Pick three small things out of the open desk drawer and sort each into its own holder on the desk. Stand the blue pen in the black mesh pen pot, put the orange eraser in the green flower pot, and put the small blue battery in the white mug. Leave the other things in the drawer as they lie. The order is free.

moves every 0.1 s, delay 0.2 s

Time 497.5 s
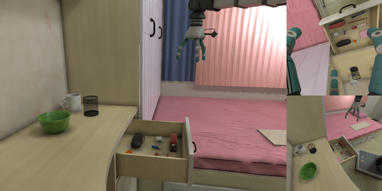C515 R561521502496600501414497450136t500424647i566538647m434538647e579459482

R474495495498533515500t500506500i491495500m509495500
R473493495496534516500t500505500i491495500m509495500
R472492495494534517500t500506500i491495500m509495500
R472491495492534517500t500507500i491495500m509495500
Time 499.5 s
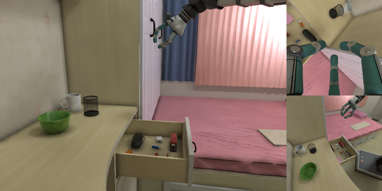C515 R519504496433572517486465593028t500473645i517510645m483510645e577459467

R500510500t500499500i501500500m499500500e500510500
R500515500t500505498i494496497m506496497e500515500
R500519500t500502500i501500500m499500500e499519500
R500523500t500501500i499499500m501499500e499521500
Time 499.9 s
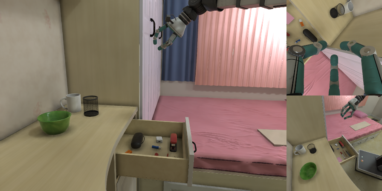C515 R519507496433572517486465593030t500474646i519511646m481511646e577461467

R500528500t500505499i494497498m506497498e497523501
R500530500t500500501i502501501m498502501e496523501
R500529500e497522501
R500526500t500498501e499522500
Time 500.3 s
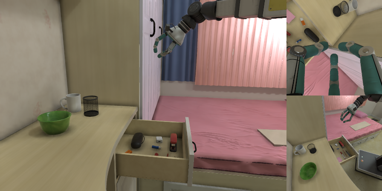C515 R519517496434573517485465593020t500479645i514508644m486508645e576470467

R500525500e500522500
R500526500e499522500
R500527500e499522500
R500527500e499522500
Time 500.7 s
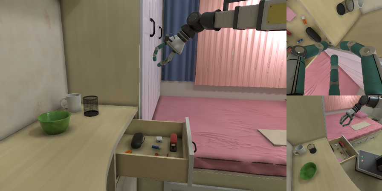C515 R519527496434574517485466593029t500477646i519511646m481511647e576480467

R500526500e500522500
R500526500e500522500
R500526500e500522500
R500525500e500522500
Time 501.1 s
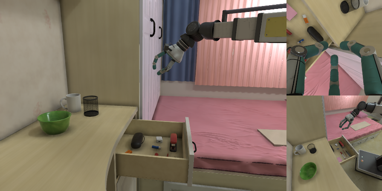C515 R519537496435574517485466593029t500477646i519511646m481511647e576490467

R500526500e499522500
R501527500e499522500
R500527500e499522500
R500526500e499522500
